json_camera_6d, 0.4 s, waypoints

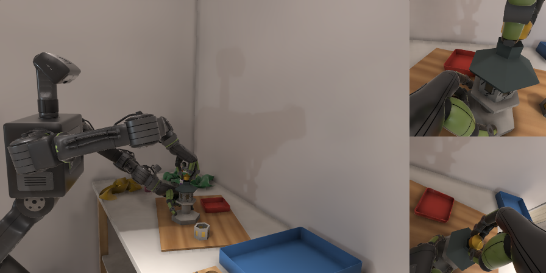R -72 159 1233, -6 98 20, 100 7 -4, 18, tips 15 31 123, 24 64 126, 6 65 125, -10 41 59, -21 40 53. L -90 299 1274, 43 83 -35, -75 11 -65, 47, tips 22 -5 125, 17 -91 125, 6 -44 66, -10 -41 59, -21 -41 54. Base. Camera 569, 3 -98 -18
{"right": {"position": [-0.072, 0.159, 1.233], "rotation": [0.050, -0.198, 0.979, 0.997, 0.066, -0.038], "gripper": 0.018, "thumb": [0.015, 0.031, 0.123], "index": [0.024, 0.064, 0.126], "middle": [0.006, 0.065, 0.125], "ring": [-0.010, 0.041, 0.059], "little": [-0.021, 0.040, 0.053]}, "left": {"position": [-0.090, 0.299, 1.274], "rotation": [0.497, -0.545, -0.676, -0.754, 0.115, -0.647], "gripper": 0.047, "thumb": [0.022, -0.005, 0.125], "index": [0.017, -0.091, 0.125], "middle": [0.006, -0.044, 0.066], "ring": [-0.010, -0.041, 0.059], "little": [-0.021, -0.041, 0.054]}, "base": [0.000, 0.000, 0.000]}

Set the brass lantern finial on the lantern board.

{"right": {"position": [-0.071, 0.156, 1.231], "rotation": [-0.695, -0.185, 0.694, 0.717, -0.107, 0.689], "gripper": 0.002, "thumb": [0.017, 0.055, 0.114], "index": [0.022, 0.051, 0.121], "middle": [0.006, 0.053, 0.120], "ring": [-0.010, 0.041, 0.057], "little": [-0.021, 0.041, 0.051]}, "left": {"position": [-0.092, 0.310, 1.275], "rotation": [0.511, -0.531, -0.676, -0.754, 0.102, -0.649], "gripper": 0.032, "thumb": [0.016, -0.018, 0.124], "index": [0.015, -0.077, 0.125], "middle": [0.006, -0.045, 0.063], "ring": [-0.011, -0.043, 0.056], "little": [-0.021, -0.042, 0.051]}, "base": [0.000, 0.000, 0.000]}
